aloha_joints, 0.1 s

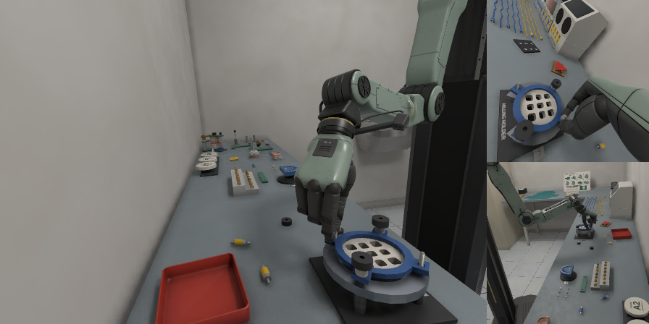R joints -5 11 94 10 -69 -17, 636 104 89, 0 0 -100, 93 37 0, 2, tips 19 40 148, 22 70 150, 8 53 80, -14 49 72. Torso joints 748. Camera 929 355 317, -44 -86 -25, -88 48 -8
[-0.090, 0.186, 1.641, 0.183, -1.210, -0.297, 0.02, 0.019, 0.040, 0.148, 0.022, 0.070, 0.150, 0.008, 0.053, 0.080, -0.014, 0.049, 0.072, 0.748]

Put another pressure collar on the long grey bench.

[-0.090, 0.192, 1.677, 0.180, -1.251, -0.289, 0.00, 0.021, 0.048, 0.146, 0.023, 0.061, 0.147, 0.008, 0.053, 0.077, -0.014, 0.050, 0.070, 0.748]
